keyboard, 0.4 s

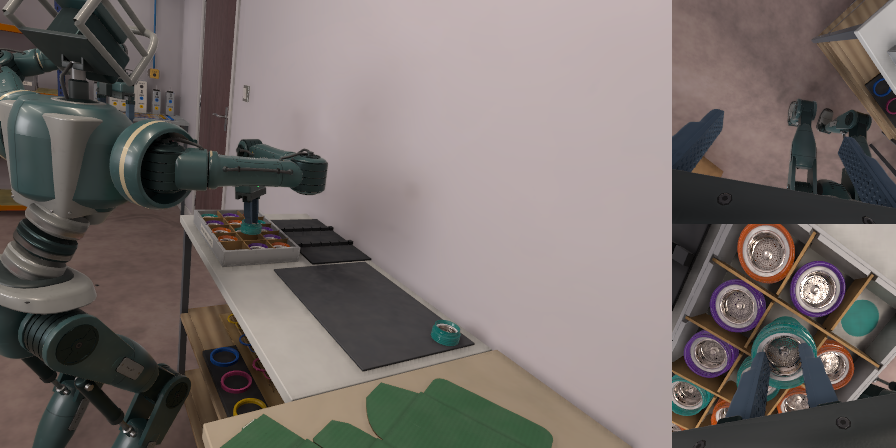R -193 407 1223, 10 99 -3, -26 0 -96, 29. L -670 198 1382, 0 100 0, 90 0 -43, 110. Base. Camera 499, 4 30 95, 99 -15 0

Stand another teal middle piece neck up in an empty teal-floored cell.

R> f21 s1 z5
